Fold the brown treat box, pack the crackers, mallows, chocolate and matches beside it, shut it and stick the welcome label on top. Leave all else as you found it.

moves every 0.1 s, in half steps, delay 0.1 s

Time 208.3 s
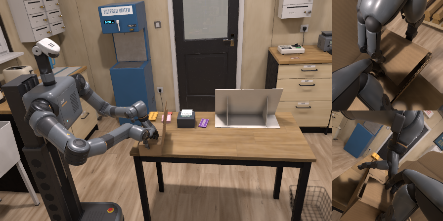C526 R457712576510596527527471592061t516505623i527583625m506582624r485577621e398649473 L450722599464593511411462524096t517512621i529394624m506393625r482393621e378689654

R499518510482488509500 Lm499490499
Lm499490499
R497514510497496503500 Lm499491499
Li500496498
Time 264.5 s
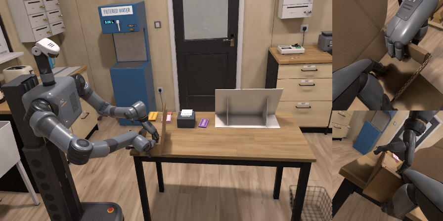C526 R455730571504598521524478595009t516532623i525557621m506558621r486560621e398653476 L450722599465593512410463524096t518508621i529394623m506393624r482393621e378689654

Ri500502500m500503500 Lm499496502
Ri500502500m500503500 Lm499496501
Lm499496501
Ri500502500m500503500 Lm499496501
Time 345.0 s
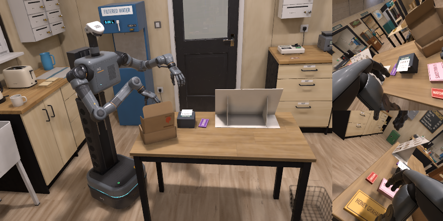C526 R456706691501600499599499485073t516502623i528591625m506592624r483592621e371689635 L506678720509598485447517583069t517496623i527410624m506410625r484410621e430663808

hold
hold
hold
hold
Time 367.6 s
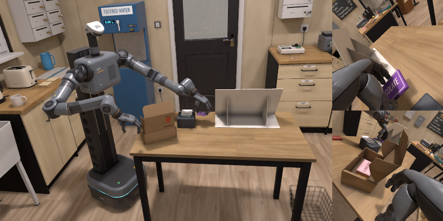C526 R431696589499599511599500510068t517504624i527589625m506589625r484589621e320655594 L545705653500600500406500534048t516485624i527419625m506422624r485425621e462661730

L415464502502520501500
L398484504500524503500
L394492502500526503500
L392496501502526501500e485530550
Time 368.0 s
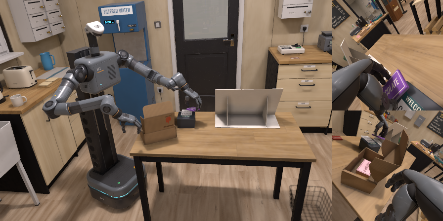C526 R431696589499599511599500510068t517504624i527589625m506589625r484589621e320655594 L526697653500600500412500548048t516485624i527419625m506422624r485426621e461667741

L395496501500524500500e484524544
L393496500500526503500
L392496501500526503500
L393498500500526503500
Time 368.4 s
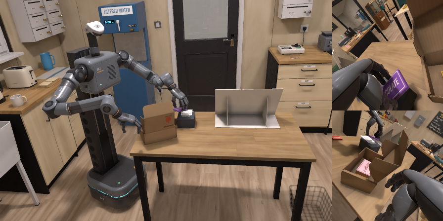C526 R431696589499599511599500510068t517504624i527589625m506589625r484589621e320654594 L504696653500600500423500564048t516485624i527419625m506422624r485426621e457673751

L396498497500528500500
L403500492500532500500t503487498
L413502485500536503500
L429504479500538503500
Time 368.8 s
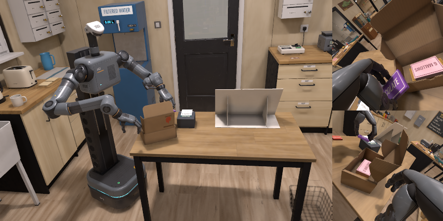C526 R431696589499599511599500510068t517504624i527589625m506589625r484589621e320655594 L482696652501600500439501579048t516485624i527419625m506422624r485426621e453677756

L442506475502536501500
L451508475500536500500
L454506467499534502500
L462510442499524502500
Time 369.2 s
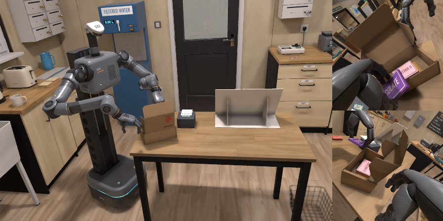C526 R431696589499599511599500510068t517504624i527589625m506589625r484589621e320655594 L469697647500600500463500593048t517485623i527419625m506422624r485426621e453677755

L473514420500514500500
L484514419500504500500
L494510435500496500500
L498504465
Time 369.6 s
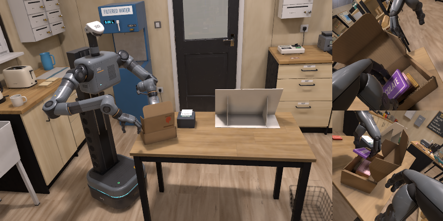C526 R431696589499599511600500510068t517504624i527589625m506589625r484589621e320654594 L464700631500600501471499596048t517485623i527419625m506422624r485426621e454676742

hold
hold
hold
L502504494501498493500
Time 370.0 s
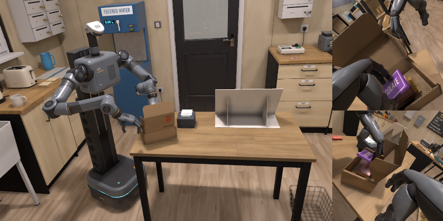C526 R431696589499599511599500510068t517504624i527589625m506589625r484589621e320654594 L464700628500600500470500595048t517485623i527419625m506422624r485426621e453676738

L502510488506498484500
L502512486507498480500
L500514484506500477500
L499520486506500477500
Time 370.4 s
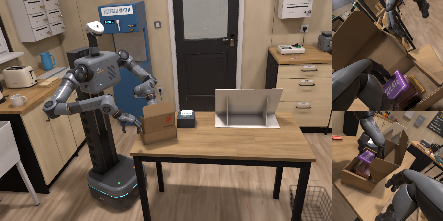C526 R431696589499599511599500510068t517504624i527589625m506589625r484589621e320654594 L465702626510599504469500595048t517485623i527419625m506422624r485426621e453675735

L500530487506500477500
L499546492505500481500
L498558496503500487500e493508496
L498550499
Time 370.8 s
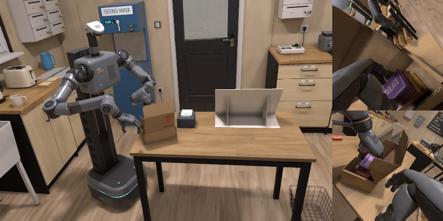C526 R431696589499599511599500510068t517504624i527589625m506589625r484589621e320654594 L465711623527596509469500595048t517485623i527419625m506422624r485426621e452675731

L500528500500500497500
L499512502
hold
hold
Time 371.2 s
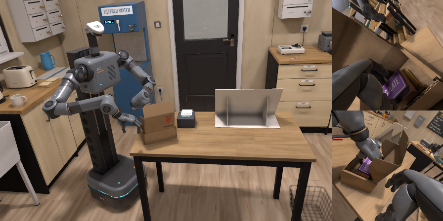C526 R431696589499599511599500510068t517504624i527589625m506589625r484589621e320655594 L466716623529595509468501595048t517485623i527419625m506422624r485426621e451676732

hold
Lt500494499i500506499m500501500
L500502503t500499500i500500501m500500501
L500500503t500501500i500499500m500499500r500499500
L500492503502500504500t500501500i500498500m500498500r500498500
L501460506498500512500t500502500i500498500m500497500r500497500
L502430510492500522500t500503500i500497500m500496500r500496500
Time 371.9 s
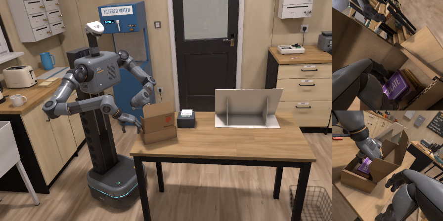C526 R431696589499599511599500510068t517504624i527589625m506589625r484589621e320655594 L465715624528596509468500595051t517487623i527417625m506421624r485425621e451676732

L502432517491498529500t500509500i501493500m500492500r499488500
L502450525492494532500i500495499m500493500r499488500
L506464546491484526500t500505500i500498499m500494500
L508472569493476518500
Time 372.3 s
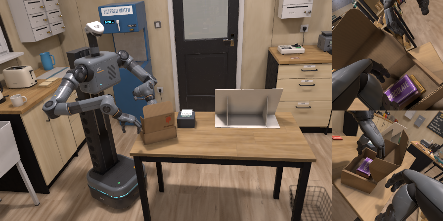C526 R431696589499599511599500510068t517504624i527589625m506589625r484589621e320655594 L465703626512599504467500595061t517492624i527412625m506416624r484418622e453675736

L512482586497470510500
L514488592499464504500
L516496594500462500500e485514571
L520502592501464498500
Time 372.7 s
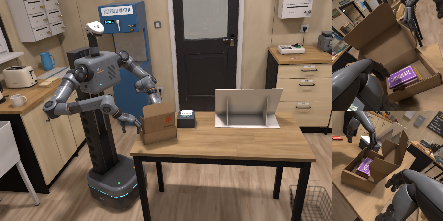C526 R431696589499599511599500510068t517504624i527589625m506589625r484589621e320655594 L467698644499600499447500585066t517495623i527412624m506412624r484412621e451680750

L525508591503464500500
L528514588503464500500
L531518588503462500500
L532520587502462501500
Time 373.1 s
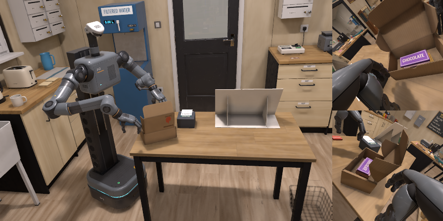C526 R431696589499599511599500510068t517504624i527589625m506589625r484589621e320655594 L471699662500600500428500569066t517495623i527412624m506412624r484412621e446682766

L532524587500464500500
L532524587501464498500
L532522587503464500500e468494554
L532522584503464500500e469492550
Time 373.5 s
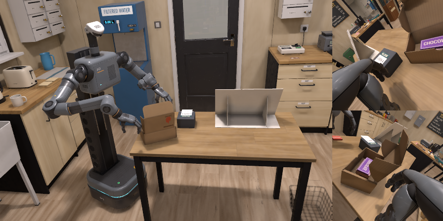C526 R431696589499599511599500510068t517504624i527589625m506589625r484589621e320655594 L478704683500600499410500544066t517495623i527412624m506412624r484412621e438683779

L528520570500470500500e471496541
L520514554500478500500
L511508530501488498500
hold
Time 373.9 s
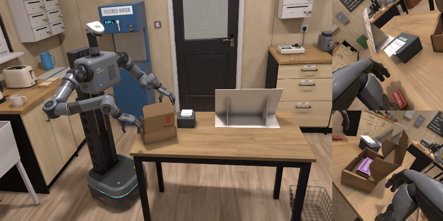C526 R431696589499599511599500510068t517504624i527589625m506589625r484589621e320655594 L484708699499600499403500523066t517495623i527412624m506412624r484412621e431682788

L500500500
hold
hold
hold
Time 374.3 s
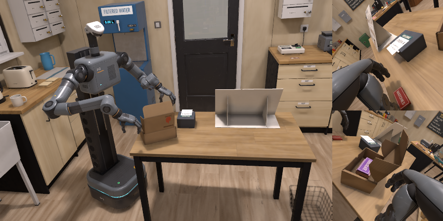C526 R431696589499599511599500510068t517504624i527589625m506589625r484589621e320655594 L485708700500600500402500521066t517495623i527412624m506412624r484412621e431682789

L500532503500498500500
L502566504
L502580504500498500500
L500578503
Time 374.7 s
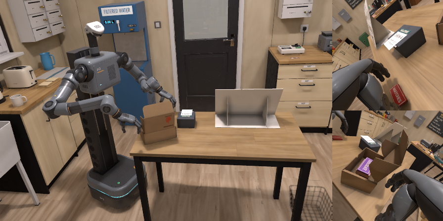C526 R431696589499599511599500510068t517504624i527589625m506589625r484589621e320655594 L485715701500600500402500520066t517495623i527412624m506412624r484412621e429683789

L499560502
L500534500
L500514500e502498501
Lm500500501
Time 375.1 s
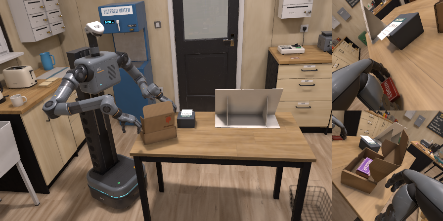C526 R431696589499599511599500510068t517504624i527589625m506589625r484589621e320655594 L485728701500600500402500520066t517495623i527412624m506412624r484412621e425685789

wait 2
Lt500493500i499507500m500505500r500505500
Lt500488500i499511500m500511500r501511500
Lt500494500i500503500m500502500r501507500
Lt501489500i500504500m500503500r500505500
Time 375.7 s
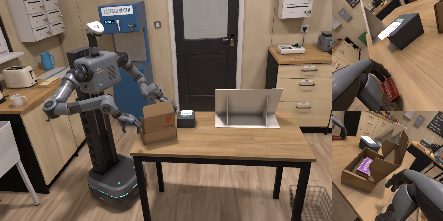C526 R431696589499599511599500510068t517504624i527589625m506589625r484589621e320655594 L485728701501600500402501520063t517494623i527415624m506413624r484414621e426684790

Lt501485499i500506500m500502500r500503500
hold
L500490500t501487499i499508500m500504500r500503500
L498464496t501487498i499509499m500505499r500503500
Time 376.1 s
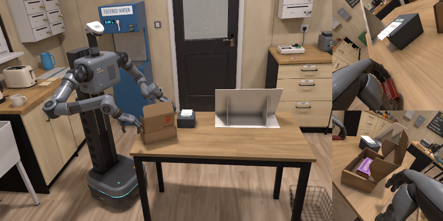C526 R431696589499599511599500510068t517504624i527589625m506589625r484589621e320655594 L485728701500600500402500520051t516486623i527420625m506418624r485422621e426684790

L494438479500508500500m500506499
L482426453500520500500
L474430431500528500500e546496463
L468444416500534500500
